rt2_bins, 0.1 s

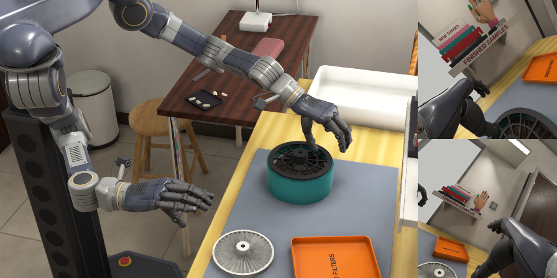R 428 -236 181, 81 14 -57, 58 -5 81, 96, tips 15 -12 123, 21 106 124, 4 106 125, -13 107 122, -28 104 102. L 640 112 149, 38 -9 -92, -89 23 -39, 66, tips 14 -6 125, 24 -87 125, 6 -87 125, -10 -41 66, -21 -39 59. Base. Camera 817 -1032 972, -33 75 -57, 93 36 -6

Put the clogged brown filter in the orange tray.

0 128 128 128 128 128 128 0 128 128 128 128 128 128 128 128 128 128 128 128 128 128 128 120 128 128 131 140 126 80 128 128 128 128 128 128 128 128 128 128 128 128 128 128 128 128 128 128
